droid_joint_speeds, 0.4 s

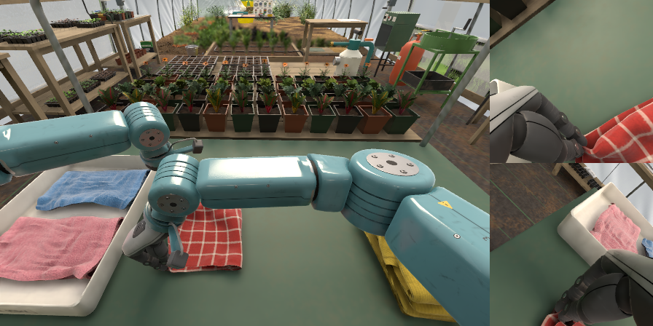R joints 95 -5 -90 88 79 -64 4, 398 164 27, 0 -17 -99, 0 99 -17, 0, tips 12 44 125, 21 46 124, 2 49 126. L joints 104 36 -95 94 78 -82 74, 554 168 37, -41 -11 -90, -87 -24 43, 0, tips 13 -45 124, 22 -50 125, 3 -45 123. Torso joints 189. Base. Head 0 40. Camera 206 0 451, 77 0 -64, 0 -100 0

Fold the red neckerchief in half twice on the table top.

[0.00, 0.00, 0.00, 0.00, 0.00, 0.00, 0.00, 1.00, 0.000, 0.000, 0.000, 0.000, 0.000, 0.000, 0.000, 0.000, 0.000, -0.01, -0.05, 0.00, -0.05, 0.00, 0.00, 0.00, 1.00, 0.000, 0.000, 0.000, 0.000, 0.000, 0.000, 0.000, 0.000, 0.000, 0.000, 0.000, 0.000, 0.000, 0.00, 0.00]
